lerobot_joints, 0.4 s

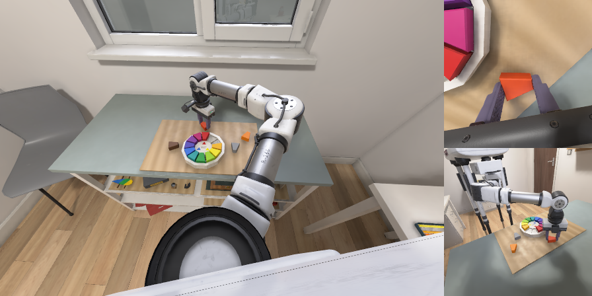R joints 44 98 -98 85 -81 82 90, 820 -18 33, 1 0 -100, 77 64 1, 42. Torso joints 500. Camera 244 -12 555, 61 -10 -79, -16 -99 0
{"j1.pos": 43.7, "j2.pos": 98.3, "j3.pos": -98.2, "j4.pos": 84.8, "j5.pos": -81.0, "j6.pos": 82.2, "j7.pos": 90.2, "grip.pos": 38, "t1.pos": 500.3}

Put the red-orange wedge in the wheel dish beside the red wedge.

{"j1.pos": 44.6, "j2.pos": 100.9, "j3.pos": -95.6, "j4.pos": 85.7, "j5.pos": -78.6, "j6.pos": 84.9, "j7.pos": 86.2, "grip.pos": 33, "t1.pos": 500.3}
